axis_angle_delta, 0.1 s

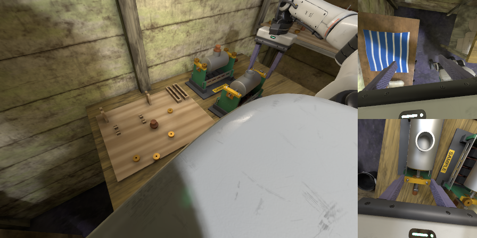R 278 -742 149, 0 1 -100, 100 -8 0, 78. L 466 398 295, 0 0 -100, 0 -100 0, 128. Base. Head -46 50. Camera 123 -55 527, 45 -46 -77, -72 -70 0

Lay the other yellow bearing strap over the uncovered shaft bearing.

right position: 0.0 0.0 -0.1; gripper: 8.8
left position: 0.0 0.0 0.0
base: 0.0 0.0 0.0
